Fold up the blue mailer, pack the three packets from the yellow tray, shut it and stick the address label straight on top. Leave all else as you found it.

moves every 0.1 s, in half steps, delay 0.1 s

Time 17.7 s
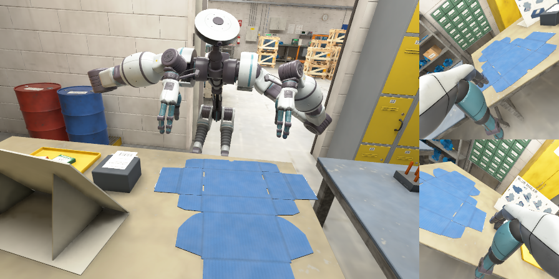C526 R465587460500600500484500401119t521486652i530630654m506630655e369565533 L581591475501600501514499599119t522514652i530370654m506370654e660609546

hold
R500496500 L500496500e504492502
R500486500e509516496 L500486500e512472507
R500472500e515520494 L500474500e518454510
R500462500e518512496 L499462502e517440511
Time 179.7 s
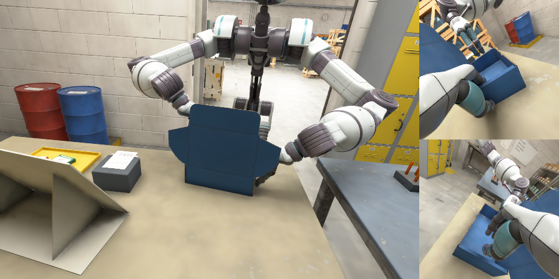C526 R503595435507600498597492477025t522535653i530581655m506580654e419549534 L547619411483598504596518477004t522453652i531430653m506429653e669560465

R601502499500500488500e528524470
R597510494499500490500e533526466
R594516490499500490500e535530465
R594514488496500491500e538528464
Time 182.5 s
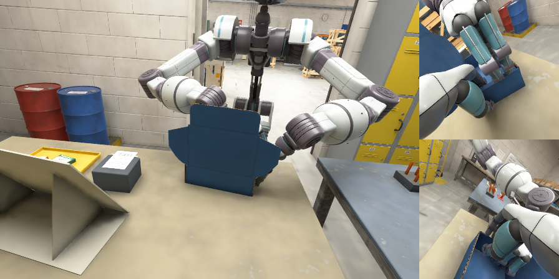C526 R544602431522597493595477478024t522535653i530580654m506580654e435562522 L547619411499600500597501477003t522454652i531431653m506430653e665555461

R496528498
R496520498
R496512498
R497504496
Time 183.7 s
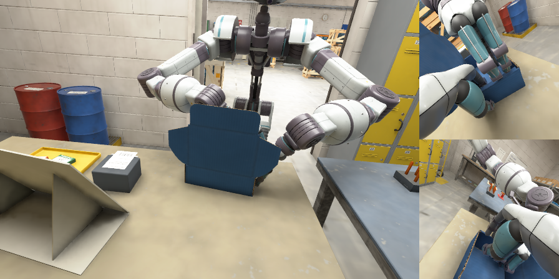C526 R543602431521598494595478478026t522536653i530580655m506583655e434561522 L547619411499600500597501477003t522454652i531430653m506430653e665555461

R496534500m500496499
Rm500495499
Lt503475490i499512495m500508497
Rm500494499 Lt503477491i499511496m500507497
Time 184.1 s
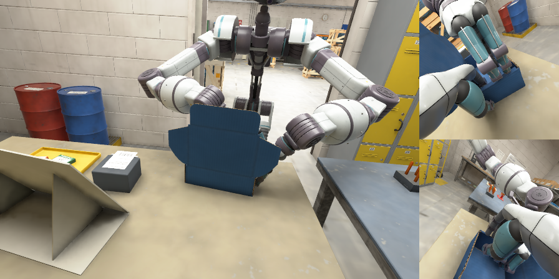C526 R543602431523597494595476478026t522536653i530581655m506583654e434562522 L547619411499600500597501477003t522454652i531430653m506430653e665555461

L500514500t502481493i499509497m500506498
Rm500493499 Lt502486495i499506498m500504498
L500512500t501492498i500503499m500503499
Rm500493499 Lt500498500i500501500m500501500
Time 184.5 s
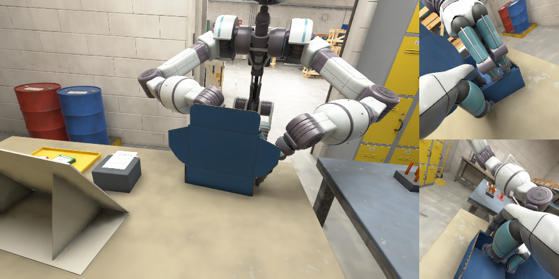C526 R543602431523597494595476478025t522536653i530580655m506582655e434562522 L547619411499600500597501477004t522454652i530430653m505429653e665555461

Rm500493499 L498510499t501500500i501500500m500500499
Lt501500500
Ri500501500m500492499
hold
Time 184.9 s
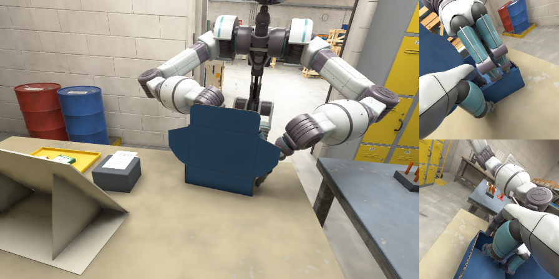C526 R543602431523597494595476478025t522536653i530580655m506582655e434562522 L547619412500600500597500477007t522456652i531429654m505428653e665556461

Lm500500501
Ri501501500 Lt500498499i499501499
Rm501492498
Rm501492499 Lm501501500
Lt501498499
Ri500501501m500491499 Lt500502501i500497501m501499501
Lt500499500i500499500m500501500
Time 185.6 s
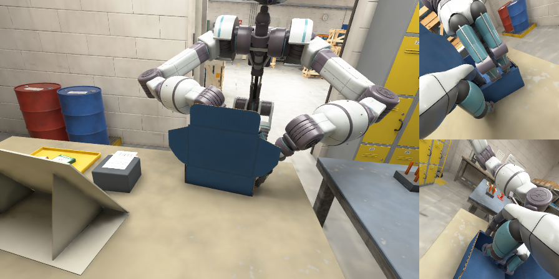C526 R543602431523597493595476478025t522536653i530580654m506581654e434562522 L547620412500600500597500477009t521457652i530427654m506428654e665556461

Lt501495499i500502499
Ri500502501 L497504496i500503499
Lt500497499i500501500
Ri499502501
Lt500498500
Ri499503501
Lt500495499i500502500m500502499
Ri500502500 Lt500494498
Ri501499499m500491499 Lt500494498i500503499m500503499
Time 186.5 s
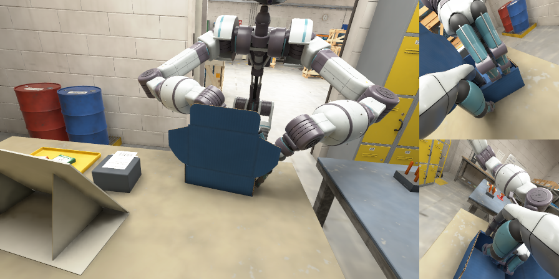C526 R543602431523597493595476478026t522536653i529582656m506581654e434562522 L547620412500600500597500477007t522455652i530428654m506428654e665556461

Li500503499
R491532500
R491534500i500499500
Rm501491500
R488536500
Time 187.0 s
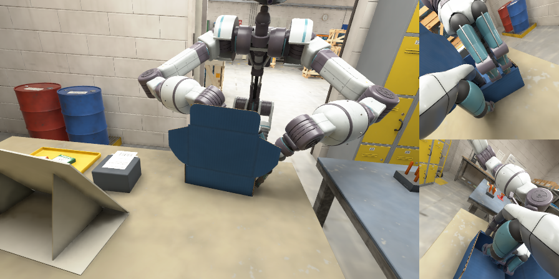C526 R543602431523597493595476478025t522536653i530581655m505580654e434562522 L547620412500600500597500477006t522455652i530429653m506429654e665556461

hold
hold
L497504496
L497506496
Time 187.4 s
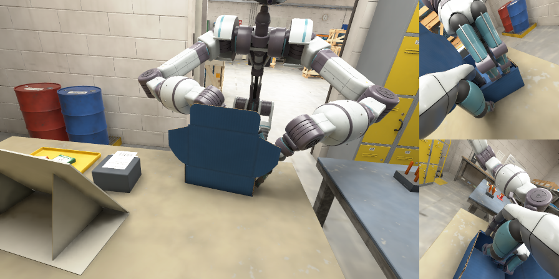C526 R543602431523597492595476478025t522536653i530581655m506581654e434562523 L547620412500600500597500477006t521455652i530429653m506429654e665556461

L497508496
L497510496
Rm500490499
Ri500498499
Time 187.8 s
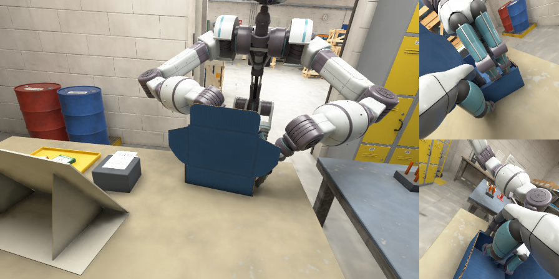C526 R543602431523597492595476478025t522536653i530581655m506581655e434562523 L547620412500600500597500477006t522455652i530429653m506429654e664556461

hold
hold
hold
hold
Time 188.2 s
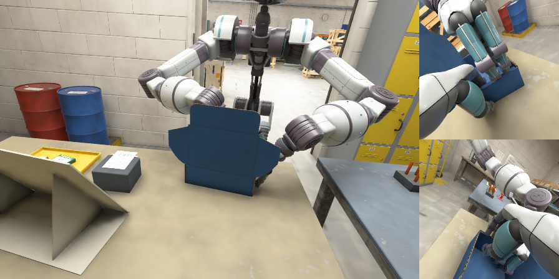C526 R543602431523597493595476478025t522536653i530581654m506581655e434562523 L547620412500600500597500477006t522455652i530429653m506429654e664556461

Ri499497500
Lt500492498i500504499
Lt501485495i500509497m500505498
R491536500i500497500 L499506497502500501500t502482494i499511496m501506497
L499504497501500503500t501487496i499507497m501505498
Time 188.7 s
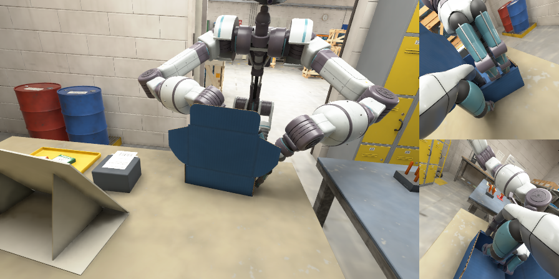C526 R543602431523597493595476478025t522536653i529581655m506581655e434562523 L547620412499600500597501477005t521454652i530430653m506429654e665556461

L500502496501500503500t501491498i500505499m500503499
L500502496501500503500t500497499i501502499m500501499
Ri500497499 L499500497503500504500t500501500i501500500m499500500
L499500497
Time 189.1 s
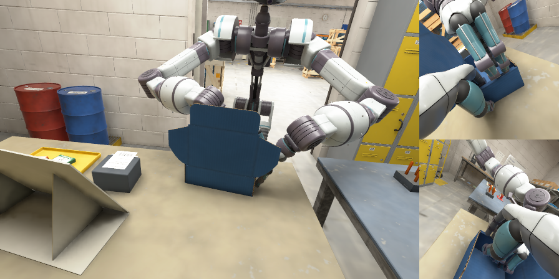C526 R543602431523597493594476478025t522536653i530581655m506581655e434562523 L547620412497600500597503477007t521455652i530428654m506428654e666557462

Rm500490498 L499498497501500503500t500499500
L500498496501500503500t500499500
Lt500501499i500499499m500499499
L499500497502500501500t500506499i500495499m501494499
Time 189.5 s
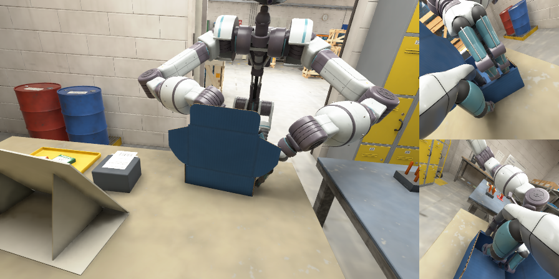C526 R543602431523597493595476478025t522536653i529580655m505580655e434562523 L547619412495600501597505477008t521456652i531427654m505427655e666557462

Ri501497499m501491498 L499498497t500502500i499498500m501497499
L499470497501500503500t500504501i499496501m500495500e509482496
L499434497t500505501i500496501m500496500e514470492
L500412496502500505500i500495501m500495501e516464491
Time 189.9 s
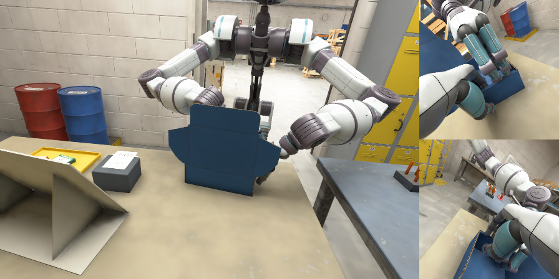C526 R543602431523597493594476478024t522536653i530580654m506580654e434562523 L548612412493600501597506477019t521461652i530423654m506421654e668554461

L505418496503500506500i500498501m500498501
L520440488505500512500i500499500
L533466486506500517500
L530490487
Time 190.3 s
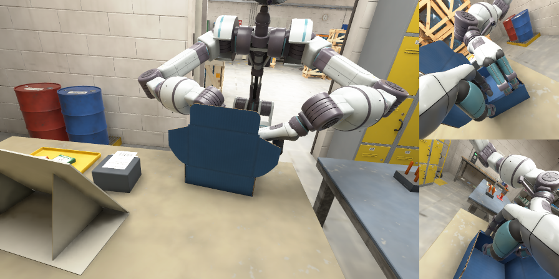C526 R543602431523597493594476478025t522536653i530581654m506581654e434563523 L551598411485599503596515477024t521464653i530420654m506419655e674550463

Ri500496500
L497504496502500501500t501500501
hold
Rm500496499
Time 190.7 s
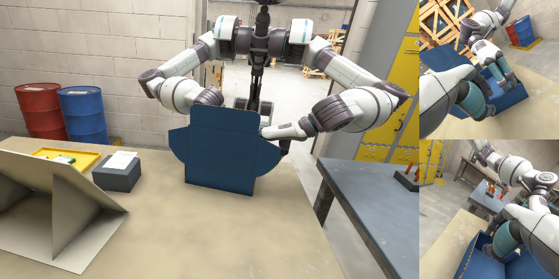C526 R542602431523597494594476478022t522536653i530584655m506573653e434563523 L552597410483598504596518477024t521464653i530420654m506419655e675551464

R497530501m499506501
R500522500i499491498m499508501 L502504496
R503516499i499490498m500506501
R503510499m500503501
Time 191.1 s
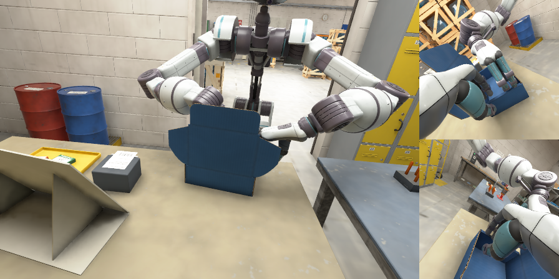C526 R543602431523597495594476477025t522536653i530582655m506579654e434562522 L552598410483598504596518477024t522464654i530420654m506419655e675551464

R501504498i500491498
R500500500
R500498500
Ri500501500
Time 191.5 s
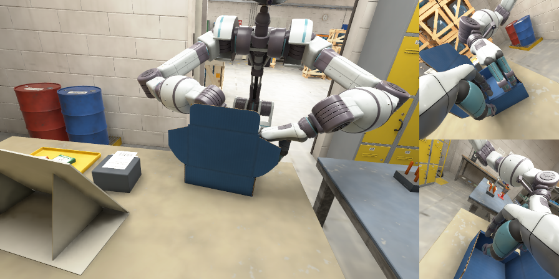C526 R543602431521598495595479477021t522536653i530574653m506580655e434561521 L552598410483598504596518477024t522464654i530420654m506419655e675551464

Ri500505501
Ri500506501
Ri500504501 Lt500501500i500499501m500499500
L510504499500500504500t500503500i500497501m500498500
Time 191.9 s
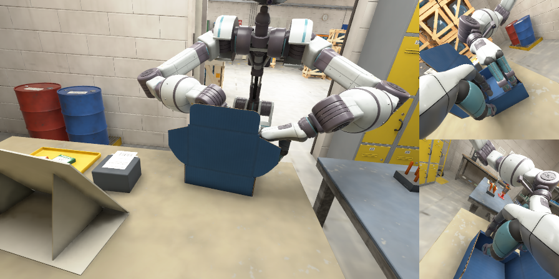C526 R543602431520598495595479477024t522536653i530579654m506580655e434561521 L552598410483598504596518477025t522464654i530420655m506419655e675551464

L520504497502500508500t500501500i500499500m500499500
L527504497503500511500t500504500i500497500m500497500
L527502497504500514500t500500499i500500499m500500499
L527504497505500512500t500503500i500497500m500497500
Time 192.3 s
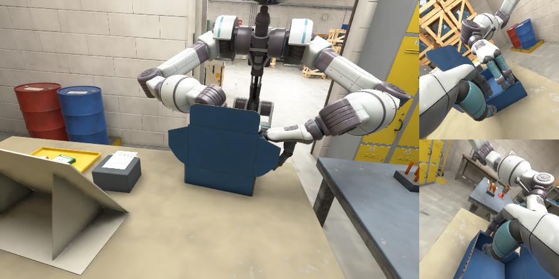C526 R543602431520598495595479477024t522536653i530580654m506580655e434561521 L557598410476597505594525478030t521467653i530417655m506417654e679553467

L527504497503500511500t500501500i500499500m500499500
L525504496503500511500t500504500i500496500m500496500e521506516
R497500501t499498500i500502500m500501500 L527504497503500511500t500501500i500499500m500499500e519506515
R487484502502502501500 L527504497503500511500t500504500i500496500m500496500e518508517
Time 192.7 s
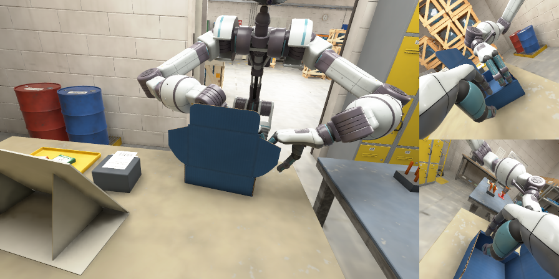C526 R543602431520598495595479477025t522535653i530580655m506581655e434561521 L562598409468595507592533478035t521470653i530414655m506414654e683555471

R476468503502506501500m500502500 L526504498504500514500t500501500i500499500m500499500e515512518
R472472501501510503500t500497500i500503500m500503500 L524502497504500514500t500504500i500496500m500496500
R477490501503512504500t500499500i500501500m500502500 L526506498503500511500t500501500i500499500m500499500
R482500499504514505500t500496500i500504500m500504500 L524504493503500511500t500504500i500496500m500496500
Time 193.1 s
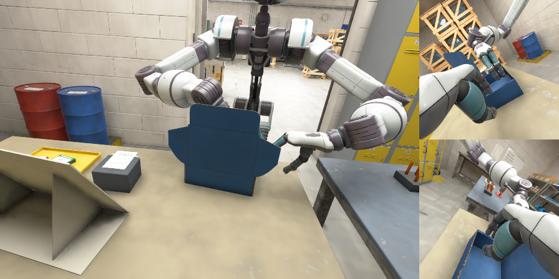C526 R538597431518598495594481471031t521533653i530583655m506583655e431558523 L567598409460591509589541479041t521472653i530411655m506411654e686557474

R480502496503514504500t500499500i500501500m500501500 L524506490503500511500t500501500i500499500m500499500
R480502496503514504500t500495500i500504500m500504500e485484510 L519504486503500511500t500504500i500496500m500496500
R480502498503514504500t500498500i500501500m500501500 L516506484503500511500t500501500i500499500m500499500
R480500498503514504500t500495500i500504500m500504500 L512502482502502513500t500505500i500496500m500496500
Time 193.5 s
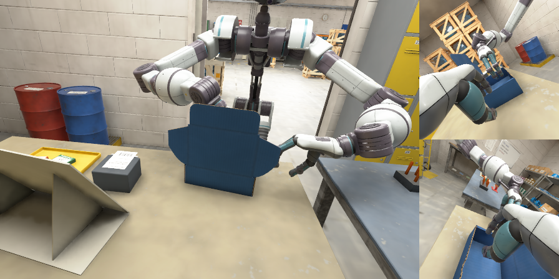C526 R534597430515599495591484461037t521529653i530587655m506587655e428555525 L571599406452587511585549480047t521475653i530408655m506408654e687560477

R480502498503514504500t500499500i500501500m500501500 L512506482505502512500t500501500i500499500m500499500
R480502496503514504500t500496500i500504500m500504500 L511504481505500512500t501504500i500496500m500497500
R481500497503514504500t501499500i500501500m500501500 L511502481503500511500t501501500i500499500m500499500
R480502498502514505500t501496500i500504500m500504500 L512504482503500511500t500505500i500496500m500496500
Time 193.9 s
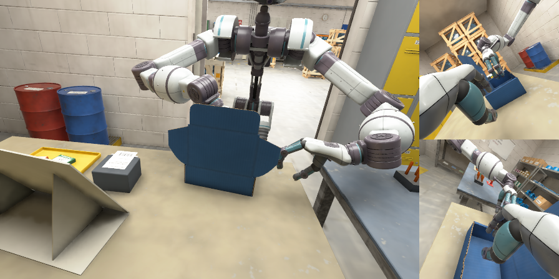C526 R529597430512599496587487452043t521526653i530590655m506590655e426553527 L573599402445582513580557481053t521478653i530405655m505405654e685563477

R480500498502514505500t500499500i500501500m500501500 L512502482503500511500t500501500i499500500m500499500
R480502498503514504500t500496500i500504500m500504500 L512504482503500511500t500504500i500497500m500497500
R481502497503514504500t500499501i500501500m500501500 L512504482503500511500t500501500i500499500m500499500e490508497
R480502496504514505500t500496500i500504500m500504500 L513504480503500511500t500504500i500496500m500496500
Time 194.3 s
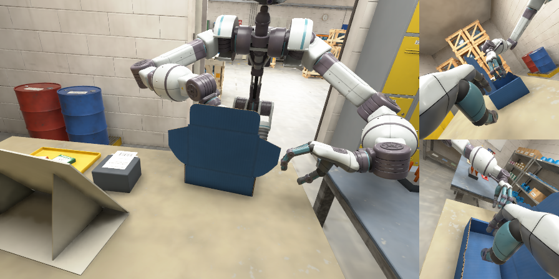C526 R525598429508600496582491443050t521523653i530593655m505593655e424552529 L575599399438577515575563482059t521481653i530403655m505402655e682566476

R481500497504514505500t500499500i500501500m500501500 L512502479503500511500t500501500i500499500m500499500
R481498497503514504500t500496500i500504500m500504500 L508502477503500511500t500504500i500496500m500497500
R481500497502514505500t500499500i500501500m500501500 L501504473501500510500t500501500i500499500m500499500
R479502497502514505500t500496500i500504500m500504500 L485502457501500507500t500504500i500496500m500496500
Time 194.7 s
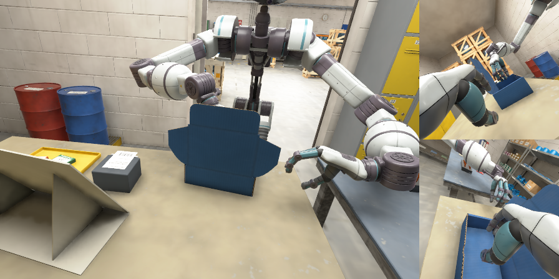C526 R521597428505600498576495435056t521520653i530596655m505596655e423551529 L577600394432572516570570483065t521484653i530400655m505400655e678568475

R479502497503514504500t500499500i500501500m500501500 L466500445t500507500i500494500m500494500
R479502497503514504500t500496500i500504500m500504500e493488505 L446500457502500501500t500510500i500491500m500491500e436494462
R480502496503512504500t500499500i500501500m501500500 L437500477t500511500i500489500m500489500
R483510498503512504500t500496500i500504500m500503500 L455500494t500511500i500489500m500489500
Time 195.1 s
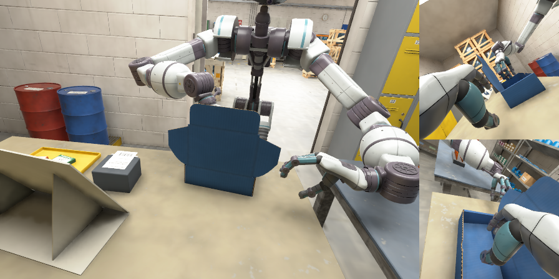C526 R516598428502600499569498428061t521517653i530599655m506599655e421549530 L568599385431570517568571484083t521494653i530390655m505390655e665568467

R487526499503510504500t500493500i500506500m500506500 Li500493500
R492556498501508503500t500490500i500509500m500510500
R496582498t500489500i500510500m500511500
R500592500t500491500i500508500m500508500
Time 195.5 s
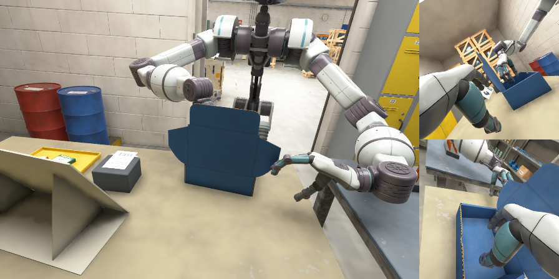C526 R515608428500600500565500424080t521508653i530608655m506608655e423553532 L566599385431570517568571484098t521501653i530383655m505383655e664568467

R498580499e510528508 L497500501
R500562500 L497500521
R500548500 L498500545
R501528503 L507502558
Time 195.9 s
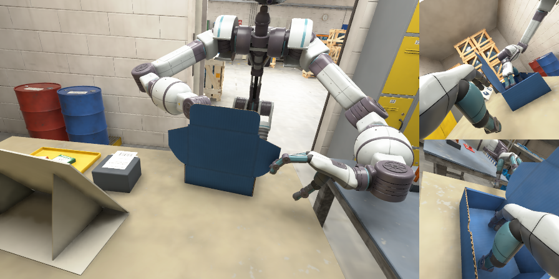C526 R514620427500600500565499424090t521502653i530612655m506611654e424558533 L565600389431571517569571484098t521501653i530383655m505383655e668569470

R500526504t501501500m500502500 L513500560e559508537
R498526504 L508504557e558504536
Rm500502501 L495502559
Rt502502501m500503501 L476500555
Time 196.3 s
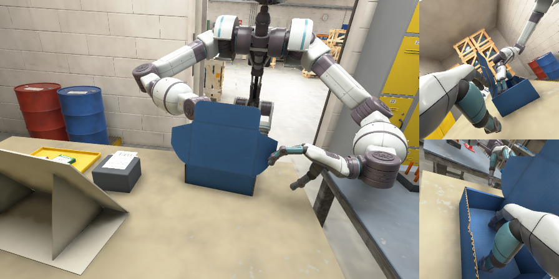C526 R515620427500600500565500424090t520502653i530612655m506612654e424558533 L566600402431571516569570484098t521501653i528384655m505383655e679571477

Ri499501500 L459500546i502498499
Rt502503501 L444500531
Rm500503502 L437502520i502498499e480508491
Rm500504502 L433502506i502498500
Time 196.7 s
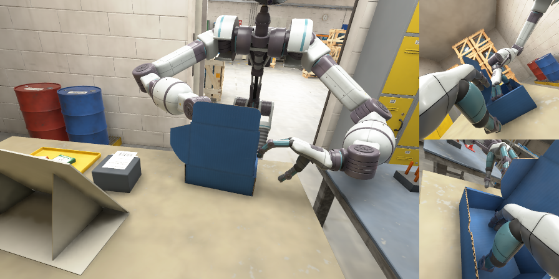C526 R515620427499600500565500424090t520502653i530613655m506612654e424558532 L557599410431570517569571484097t521501653i530383654m505385654e678573479

Rt503502501 L432502499i500500501m501498500
Rt503503500 L438500488m501497500
L449502481m500497500
Rm500504501 L465502472m499497500
